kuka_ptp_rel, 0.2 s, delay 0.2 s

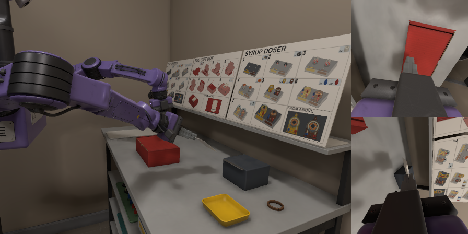R joints 111 58 55 112 -148 -50 16, 654 -247 1018, 91 5 -41, 41 3 91, 0. L joints 112 -5 57 51 -32 -87 -16, 627 -24 1016, 17 0 -99, -98 -2 -17, 0. Torso joints 753. Base. Camera 313 -921 1225, 37 91 -18, 93 -38 2

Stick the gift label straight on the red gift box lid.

R: PTP_REL {A1 -3.68, A2 -5.12, A3 2.84, A4 2.45, A5 0.95, A6 -10.71, A7 6.74}
R: GRIP(0.0)
L: PTP_REL {A1 -0.04, A2 0.05, A3 0.03, A4 0.14, A5 -0.15, A6 0.11, A7 0.06}
SET_torso({t1 0.9})
